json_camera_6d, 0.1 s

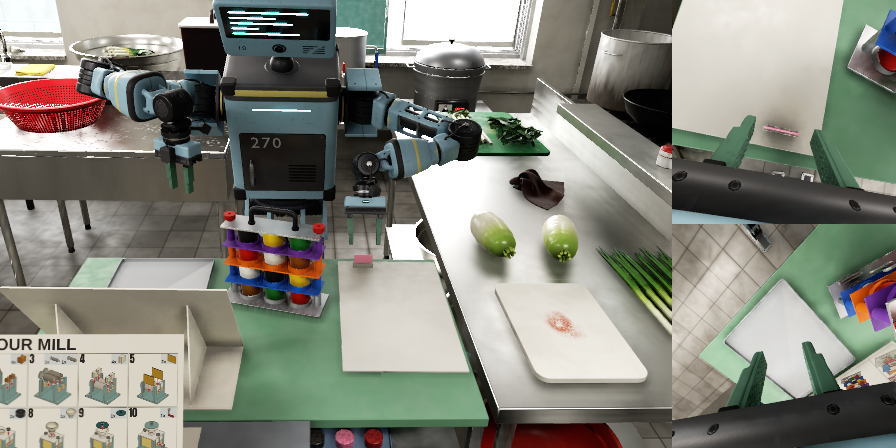R -390 -96 1450, -4 88 48, 87 26 -41, 42. L 79 46 1592, -1 100 -1, -100 -1 -4, 64. Base. Camera 1733, 3 -88 -47
{"right": {"position": [-0.390, -0.096, 1.450], "rotation": [0.483, -0.403, 0.777, 0.875, 0.258, -0.410], "gripper": 0.042}, "left": {"position": [0.079, 0.046, 1.592], "rotation": [0.039, -0.010, -0.999, -0.999, -0.010, -0.039], "gripper": 0.064}, "base": [0.000, 0.000, 0.000]}

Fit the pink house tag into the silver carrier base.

{"right": {"position": [-0.390, -0.095, 1.449], "rotation": [0.483, -0.403, 0.777, 0.875, 0.258, -0.410], "gripper": 0.042}, "left": {"position": [0.079, 0.047, 1.590], "rotation": [0.039, -0.010, -0.999, -0.999, -0.010, -0.039], "gripper": 0.064}, "base": [-0.024, -0.001, 0.001]}
